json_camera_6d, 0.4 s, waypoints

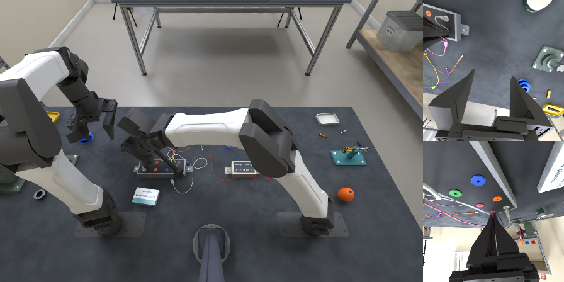R -228 65 684, -62 27 74, -32 77 -55, 4. L -360 -11 648, 5 58 81, -100 6 2, 75. Head 0 54. Camera 635, 0 -58 -81
{"right": {"position": [-0.228, 0.065, 0.684], "rotation": [0.720, 0.575, 0.389, -0.319, 0.772, -0.550], "gripper": 0.004}, "left": {"position": [-0.360, -0.011, 0.648], "rotation": [0.040, 0.812, -0.582, -0.998, 0.060, 0.016], "gripper": 0.075}, "head": [0.001, 0.951]}

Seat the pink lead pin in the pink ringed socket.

{"right": {"position": [-0.226, 0.067, 0.686], "rotation": [0.723, 0.574, 0.385, -0.319, 0.771, -0.551], "gripper": 0.019}, "left": {"position": [-0.360, -0.011, 0.649], "rotation": [0.039, 0.812, -0.582, -0.998, 0.060, 0.017], "gripper": 0.075}, "head": [0.002, 0.951]}
